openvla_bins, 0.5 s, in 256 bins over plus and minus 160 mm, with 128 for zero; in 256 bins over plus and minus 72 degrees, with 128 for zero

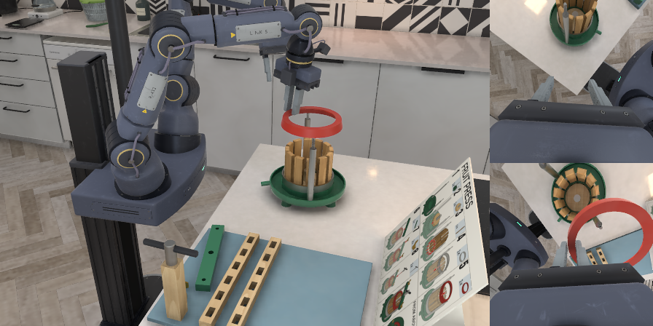R 121 -142 1257, -9 83 55, 71 43 -55, 16. L 114 -273 1546, 12 99 10, -97 13 -21, 68. Base. Camera 789, -1 -87 -49

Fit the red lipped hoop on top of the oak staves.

138 116 203 128 128 128 0 128 128 128 128 128 128 158 128 128 128
